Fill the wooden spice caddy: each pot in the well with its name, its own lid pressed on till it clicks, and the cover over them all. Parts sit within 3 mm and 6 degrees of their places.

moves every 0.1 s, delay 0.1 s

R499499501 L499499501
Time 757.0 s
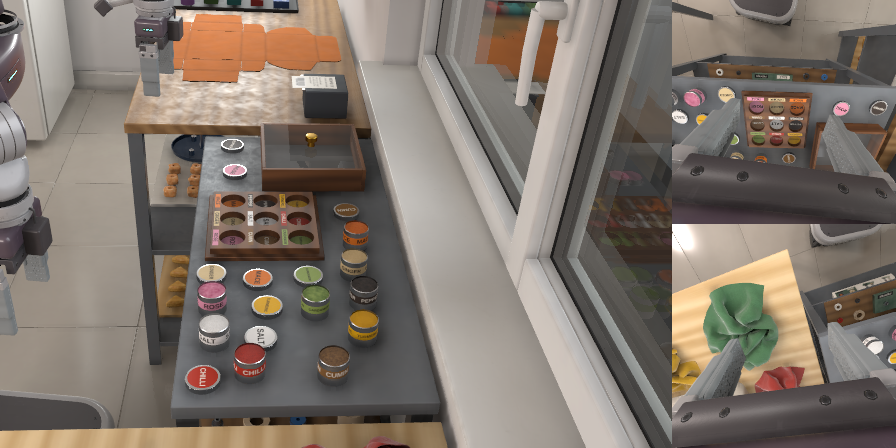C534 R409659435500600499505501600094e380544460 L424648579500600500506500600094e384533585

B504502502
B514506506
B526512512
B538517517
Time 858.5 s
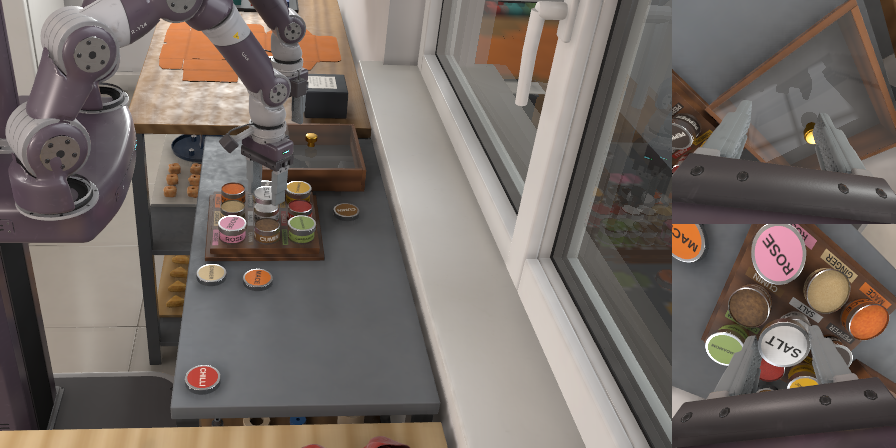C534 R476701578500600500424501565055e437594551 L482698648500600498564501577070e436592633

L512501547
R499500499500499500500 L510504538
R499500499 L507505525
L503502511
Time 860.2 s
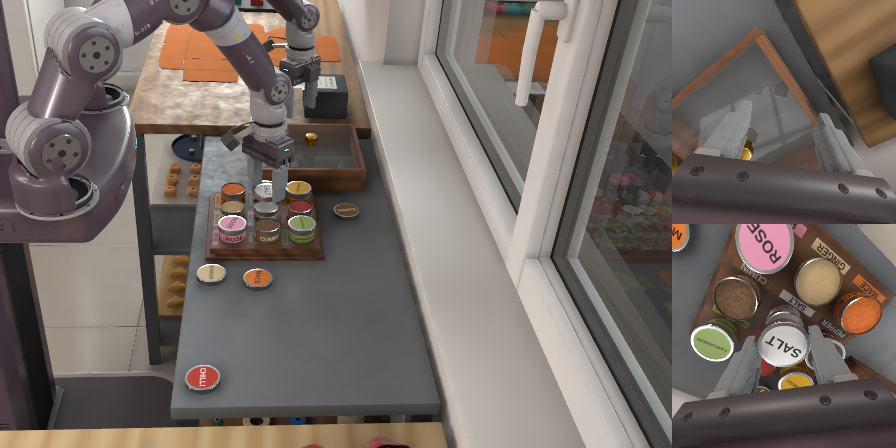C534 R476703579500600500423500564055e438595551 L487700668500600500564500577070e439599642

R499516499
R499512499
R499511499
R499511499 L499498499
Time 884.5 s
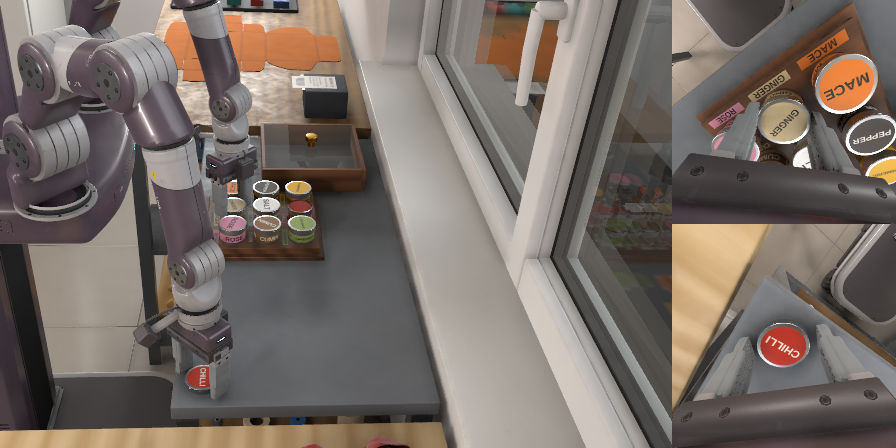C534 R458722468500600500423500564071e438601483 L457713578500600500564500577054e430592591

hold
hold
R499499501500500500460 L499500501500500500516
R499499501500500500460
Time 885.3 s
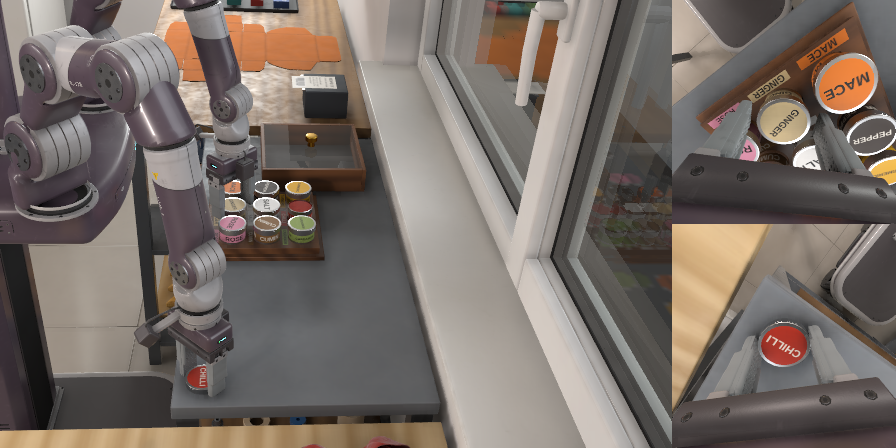C534 R459722469500600500423500564055e438600484 L457712578500600500564500577070e430591591

R509486533 L507473514
R513485544 L516479532
R516486550500500500500 L524485545
R517487551 L527489549
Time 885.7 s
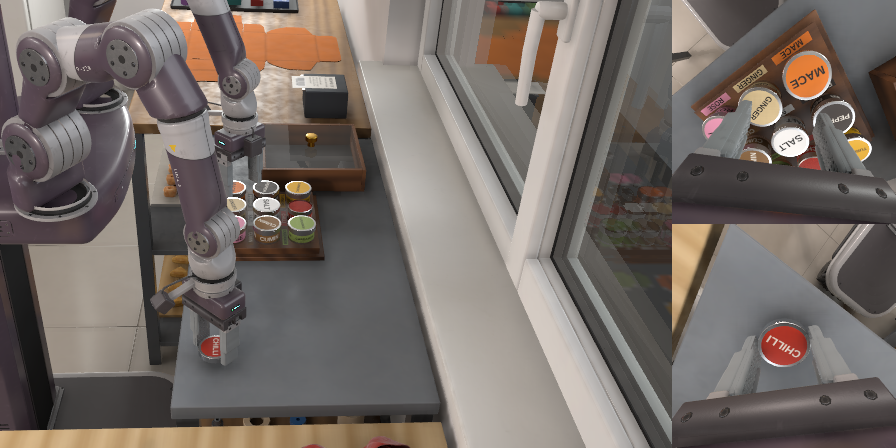C534 R464716486500600499423501564055e440595497 L463702589500600499564500577070e428586600

R516488551 L527492548
R515488552 L526493549
R515489552 L526493549
R516489551 L526494549
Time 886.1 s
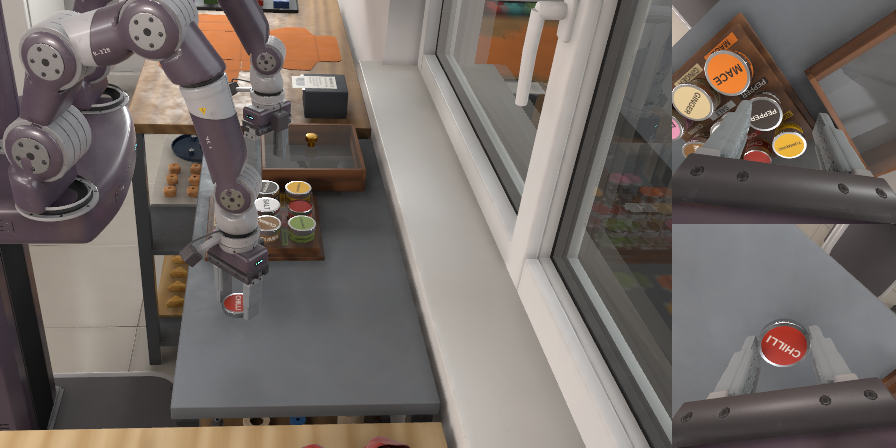C534 R471711508500600499423501564055e441591512 L475699610499600499564501577070e432587611

R516490552 L527495549
R516490552 L527496549
R516490552 L527496549
R516491552 L527498549
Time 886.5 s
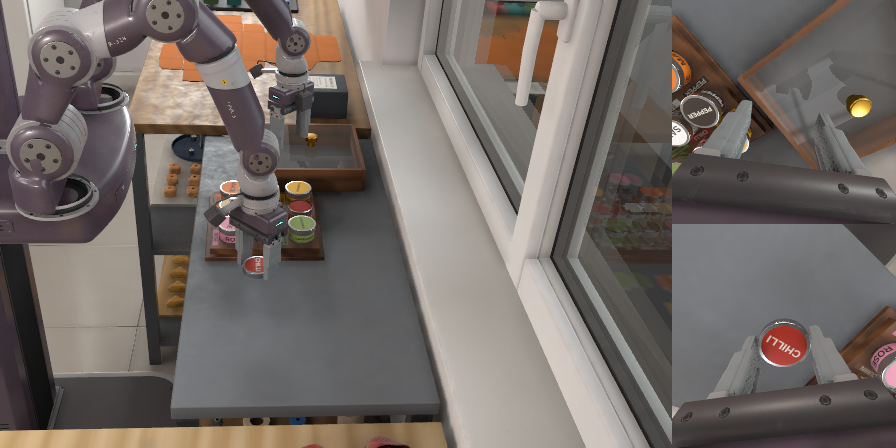C534 R477707530500600499423501564055e442591525 L486698631499600499564501577070e438591622

R516491552 L524501544
R516492552 L520504537
R516492552 L513504525
R516492552 L505502511
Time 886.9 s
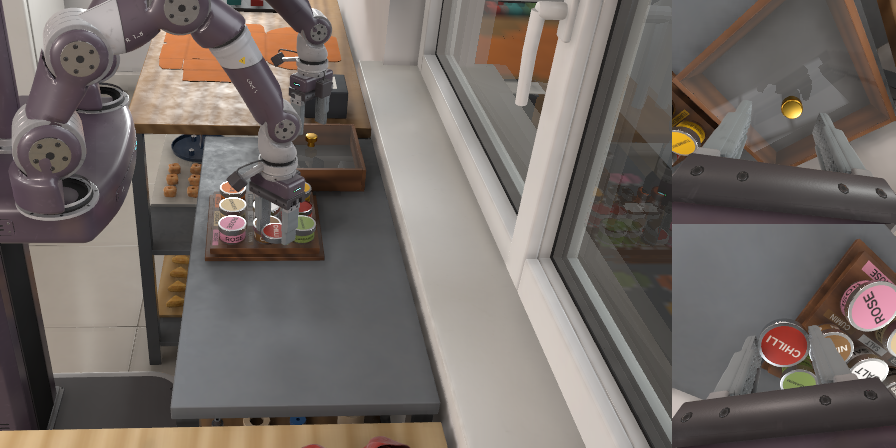C534 R484704553500600499423501564055e443593537 L495699647499600499564501577070e443598631

R516493552
R516494551501500500500
R515496547
R513500539
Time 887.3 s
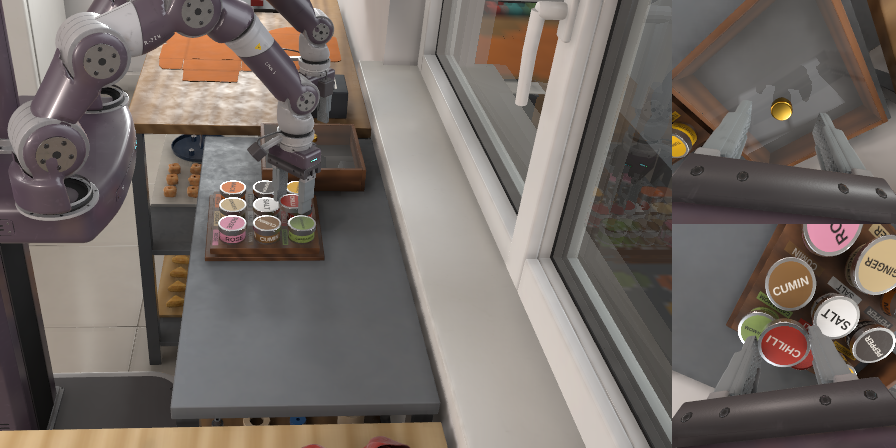C534 R490701574500600499423501564055e445599548 L495699647500600500564500577070e443598631

R509502527
R503501512
hold
hold
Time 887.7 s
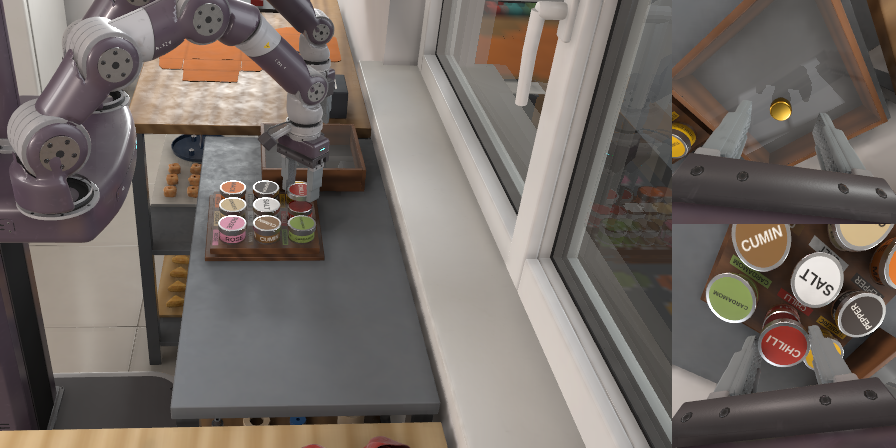C534 R493702582500600500423500564055e446602552 L495699647500600500564500577070e443598631

hold
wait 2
R500499498 L499499498
hold
hold
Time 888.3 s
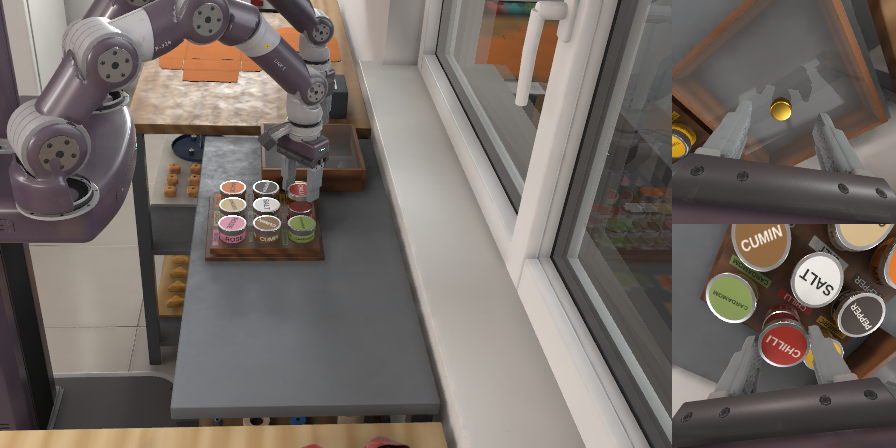C534 R493702581500600500423500564055e447602552 L495699647500600500564500577070e443598631

hold
R499508498 L500507498
R498515497 L500516496
R499516497 L500519497
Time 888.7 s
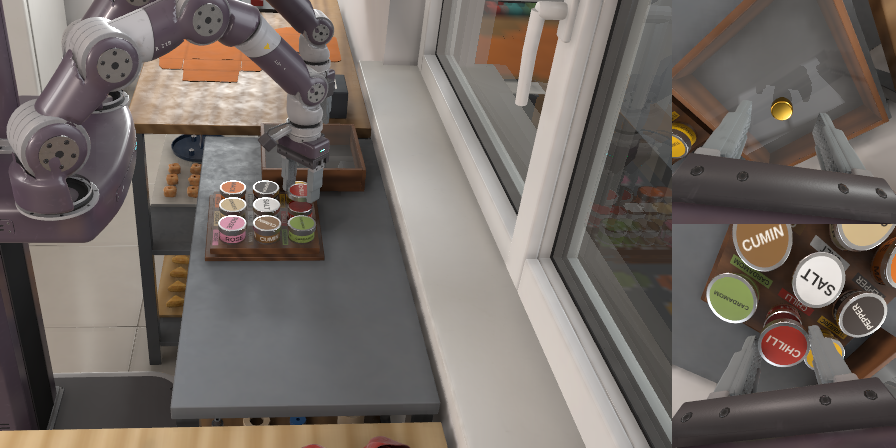C534 R493704581500600500423500564055e448604552 L495702647500600500564500577070e444600631

R499513498 L500517498
R499511499 L499513499
R499510499 L499508499
R499510499
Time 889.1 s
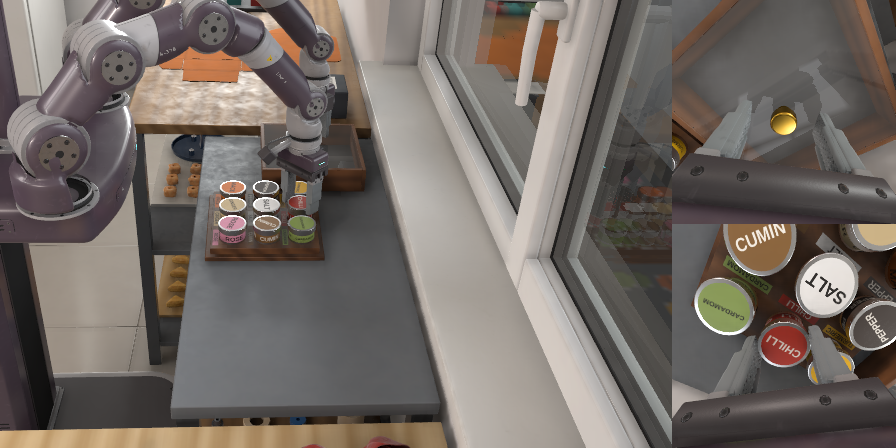C534 R493710581500600500423500564055e449607553 L495709646500600500564500577070e446604631

R499511499 L499500499
R499512498
R499510498
R499506498
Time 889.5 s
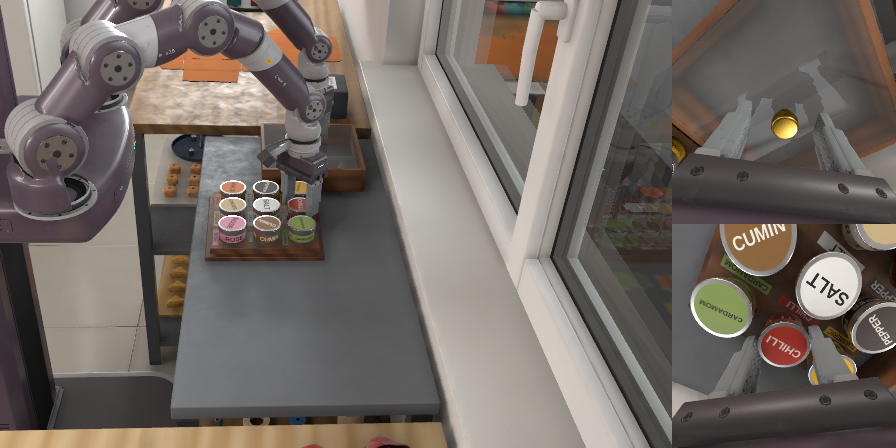C534 R493711581501600500423500564055e449608553 L495709646500600500564500577070e447604631

R499502498
R499501498
hold
hold
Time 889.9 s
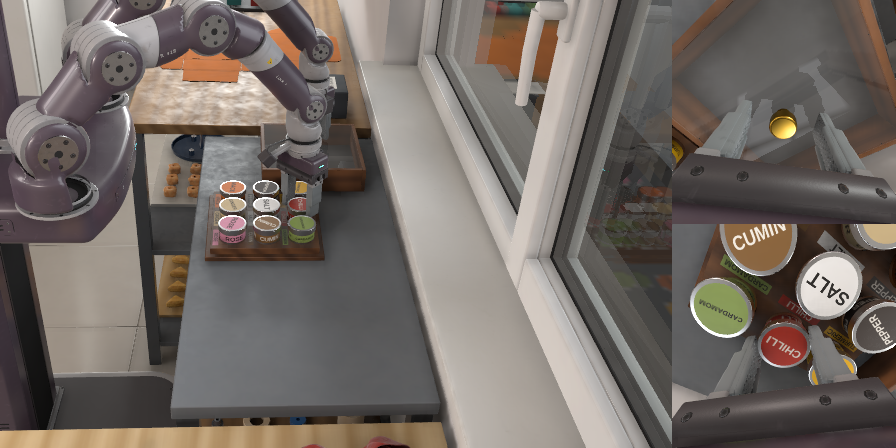C534 R493711581500600500423500564055e449607553 L495709647500600500564500577070e446604631

hold
R499499499500500500500
hold
hold
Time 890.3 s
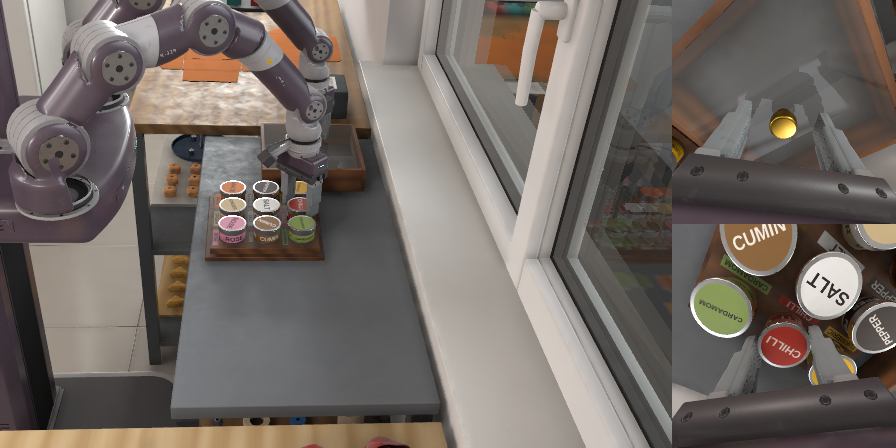C534 R493711581500600500423500564055e449607553 L495709646500600500564500577070e446604631

hold
R499499499500500500516 L499499499500500500460
L499499499500500500460
L499499499500500500460
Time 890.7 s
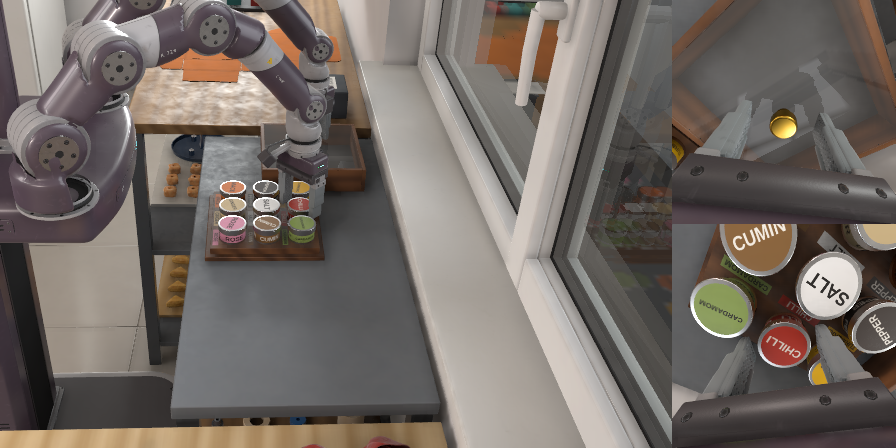C534 R493711581500600500423500564071e449607553 L495709646500600500564500577070e446604631

hold
hold
hold
L499499499500500500460
L499499499500500500470
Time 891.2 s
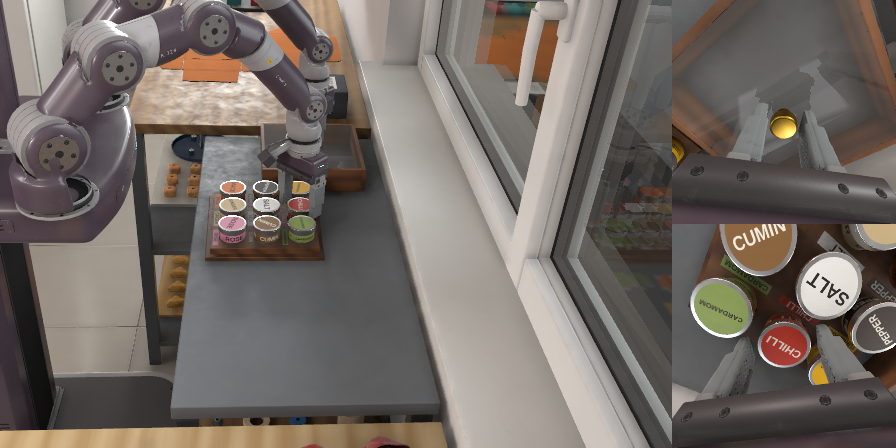C534 R493710581500600500423500564071e449607553 L495709646500600500564501577030e446604631

hold
hold
L499498499
R499490497 L499488497
R499479493 L498474494
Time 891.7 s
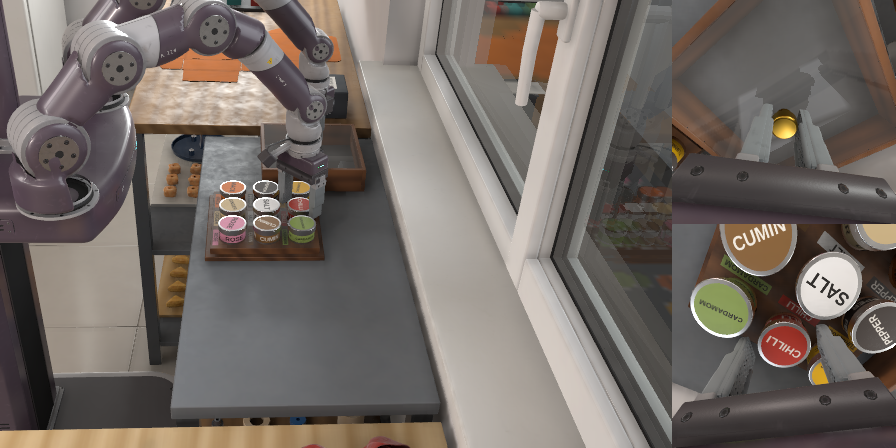C534 R493710581500600500423500564071e449606553 L495709646499600499564501577027e446603631

R499473479 L494462485
R500473464 L489457473
R501478454 L486462463
R501484450 L485471457
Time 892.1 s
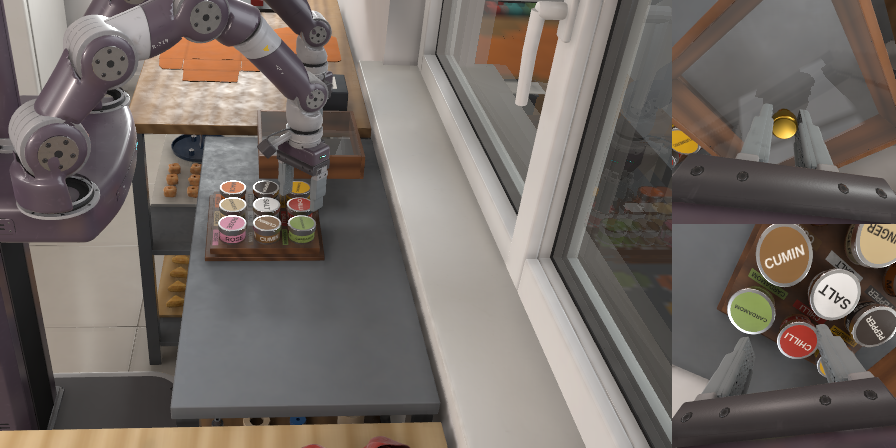C534 R493699570501600501423500564071e446597544 L493694638500600500564500577027e438591624

R501489449 L484480453
R501491449 L483485451
R501493448 L481490450
R501494448 L481493449
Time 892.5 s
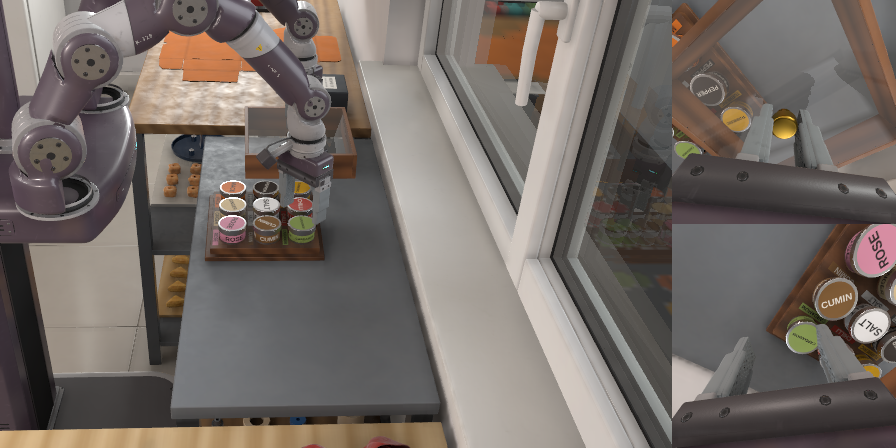C534 R495695548500600501423500564071e445591532 L486687618500600500564500577027e431584613

R501496448 L481497449
R501498448 L481500449
R501500448 L481503449499501500500
R501501449 L482505450
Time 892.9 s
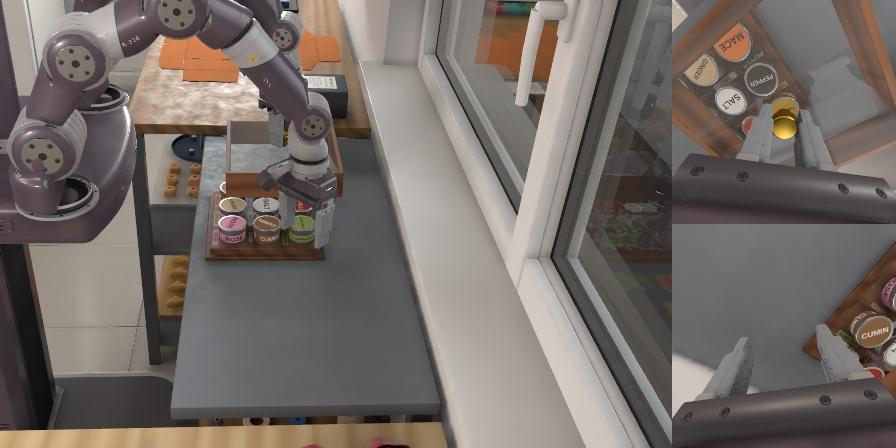C534 R496694526500600501423500564071e445590520 L479687597500600500564500577027e427582603

R501504456 L484508457
R501507465 L488509467
R500506479 L492507481
hold
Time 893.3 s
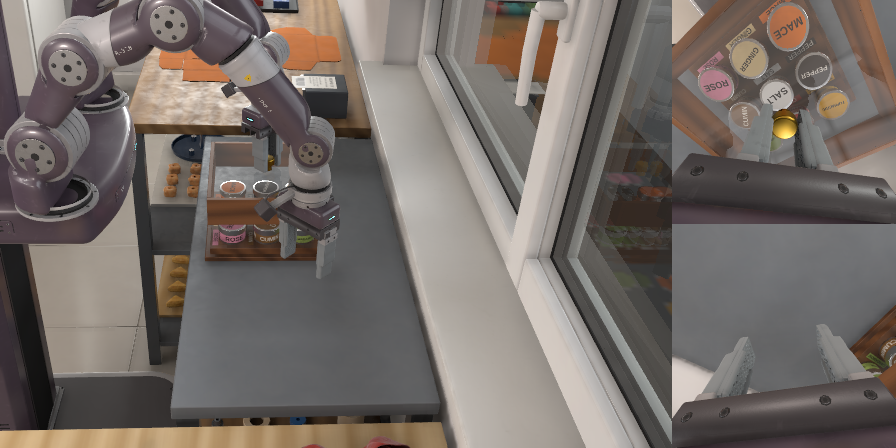C534 R497696509500600501423499564071e447592513 L473691580500600500564500577027e427584596

R499499500
hold
hold
hold
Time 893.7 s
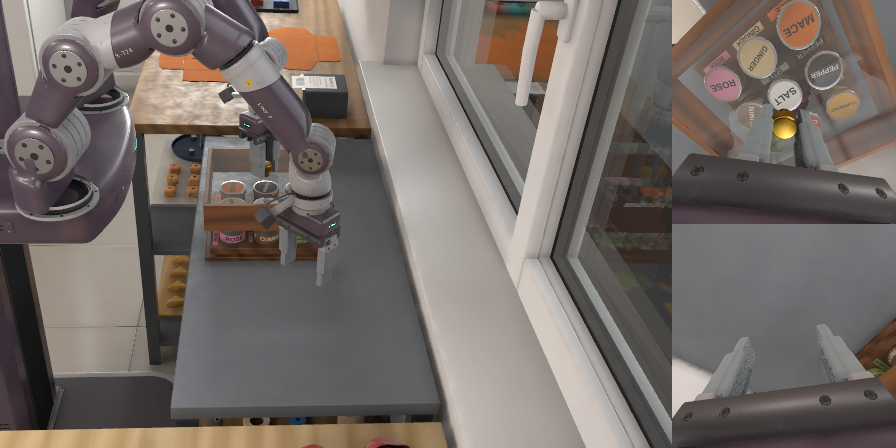C534 R497696508500600500423500564071e447592513 L473692579500600500564500577027e427584596

hold
R499499502
hold
hold
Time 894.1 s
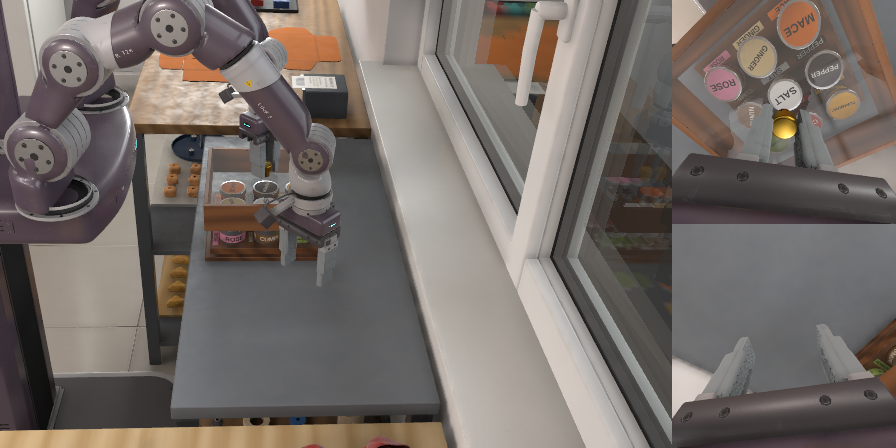C534 R497696508500600500423500564071e447592513 L473692579500600500564500577027e427584596

hold
L499502500
L499507500
L499514500
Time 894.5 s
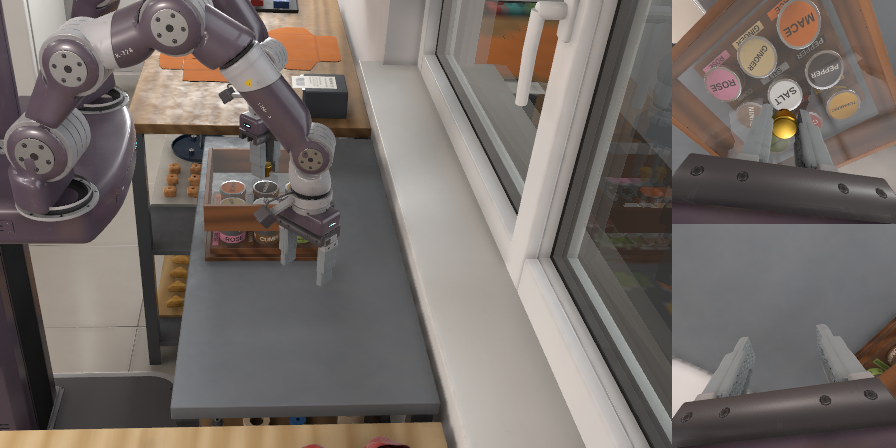C534 R497696508500600500423500564071e447592513 L473693579500600500564500577027e428585596

L499519500
L499519500
L499516501
L499512501
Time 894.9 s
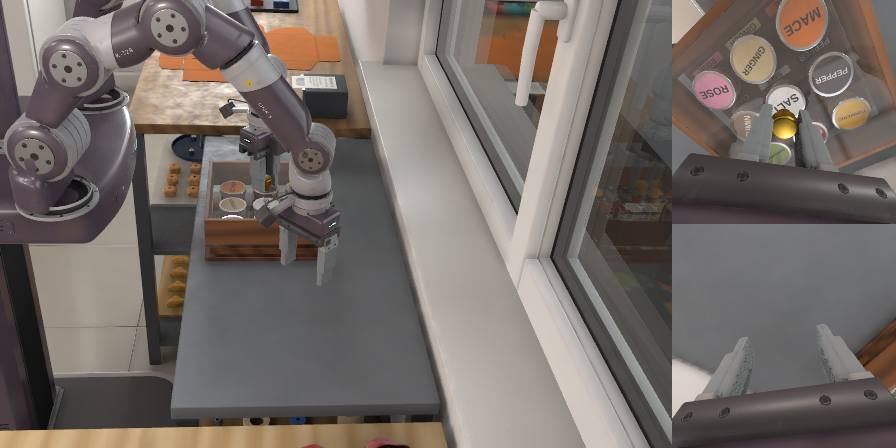C534 R497696508500600500423500564071e447592513 L473701579500600500564500577027e432590594

L498508501
L499506500
L499506500
hold
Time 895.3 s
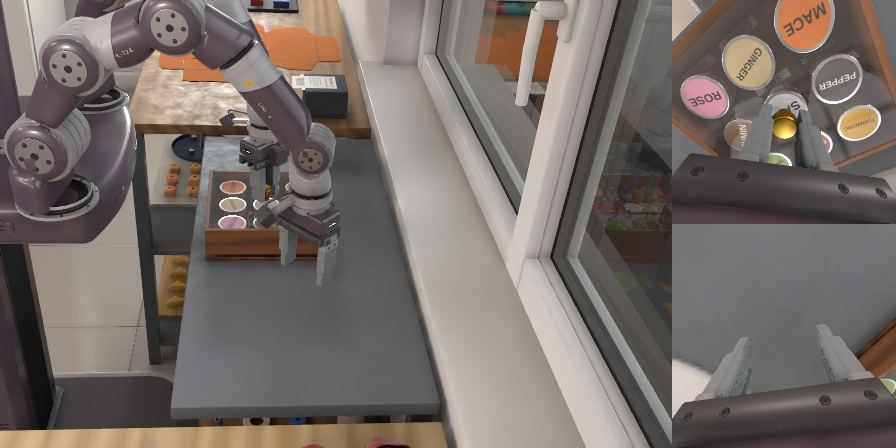C534 R497696508500600500423500564071e447592513 L473706579500600500564500577027e435592594

hold
hold
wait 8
L499499500500500500540
L499499500500500500540
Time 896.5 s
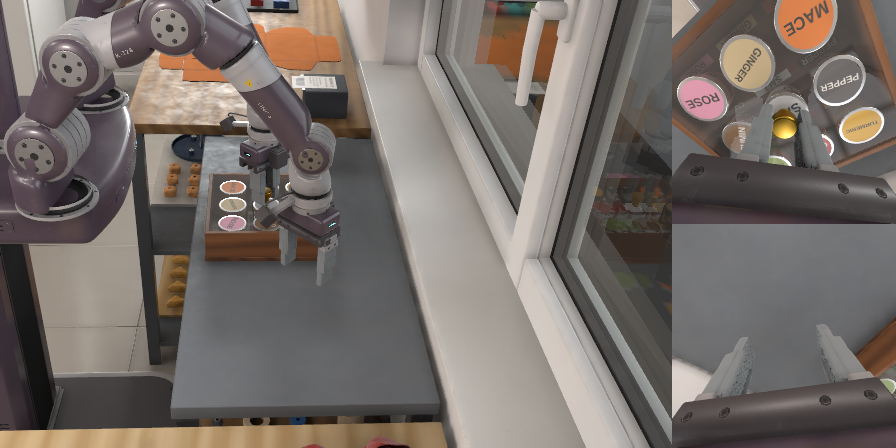C534 R497696508500600500423500564071e447592513 L473707579500600500564500577030e435592594

L499500501500500500525
L499500501
L497497501
L492486503
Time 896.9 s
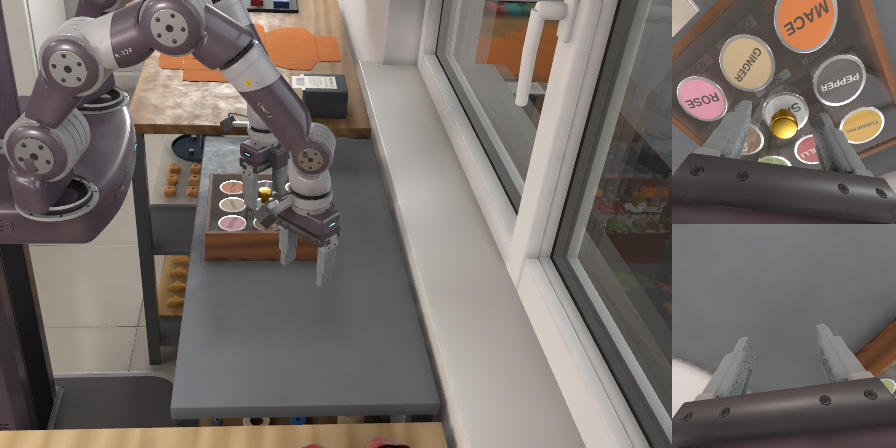C534 R497696508500600500423500564071e447592513 L473707579500600500564500577070e434592594

L485475506
L474467510
L467465513
L468473513
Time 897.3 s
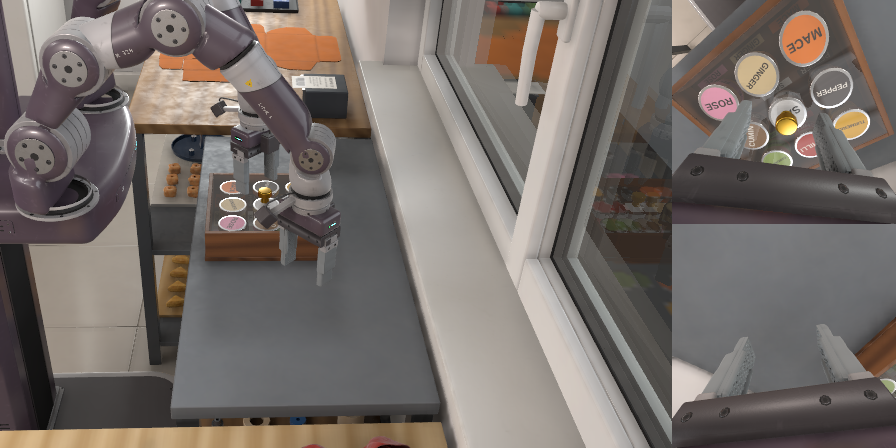C534 R497696508500600500423500564071e447592513 L465696582501600499564500577070e422581598

L474483511
R500499500 L485492506
hold
hold
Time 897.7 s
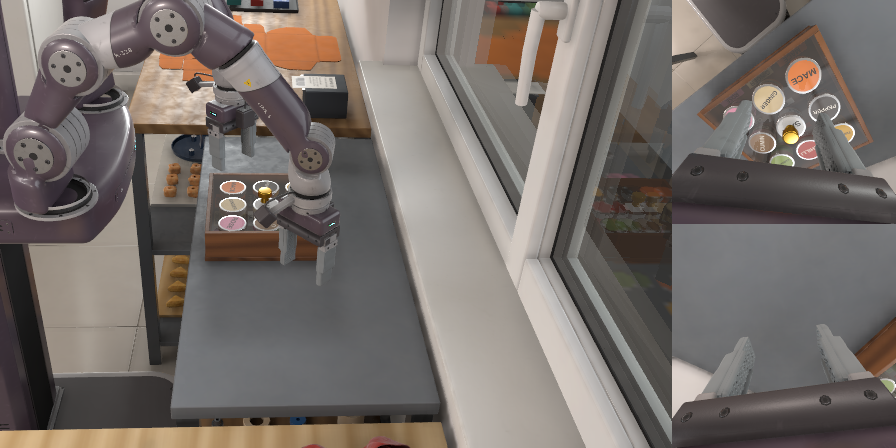C534 R497696508500600500423500564071e447592513 L457689585500600499564500577070e415577600

hold
L498499501
hold
hold
